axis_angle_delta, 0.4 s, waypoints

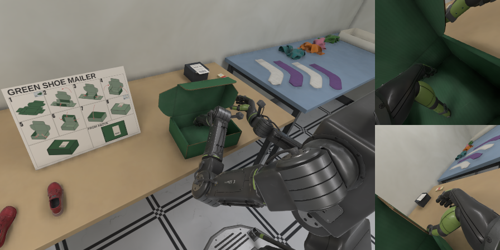R 544 -170 909, 93 27 -23, 29 -95 7, 66, tips 16 6 124, 21 87 125, 4 87 125, -13 88 122, -27 86 110. L 524 -5 796, 2 0 -100, -95 32 -2, 96, tips 15 12 123, 21 -106 124, 4 -107 125, -12 -107 122, -28 -103 103. Base. Camera -10 579 1516, 57 -49 -66, -57 -81 12

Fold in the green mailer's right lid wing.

right position: 0.4 0.6 0.3; rotation: -0.08 0.30 0.95 4.7; gripper: 7.1; thumb: 0.0 -0.5 0.0; index: 0.0 0.0 0.0; middle: 0.0 -0.1 0.1; ring: 0.1 0.0 0.0; little: -0.1 0.4 -0.2
left position: -0.4 0.2 -1.1; rotation: 0.28 0.96 -0.01 2.5; thumb: 0.0 -0.1 0.0; index: 0.0 0.0 0.0; middle: 0.0 0.5 0.2; ring: 0.0 0.1 0.0; little: 0.0 -0.2 -0.1
